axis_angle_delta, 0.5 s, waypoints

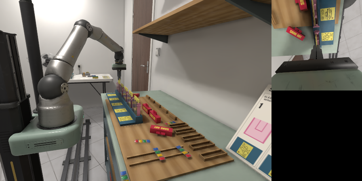R 410 471 163, 0 0 -100, -100 -4 0, 0. Base. Camera 219 -665 364, 28 93 -26, 96 -28 3

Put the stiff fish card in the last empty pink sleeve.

position: 0.0 0.0 -2.5; rotation: 0.79 -0.62 0.01 0.1
base: 0.0 0.0 0.0
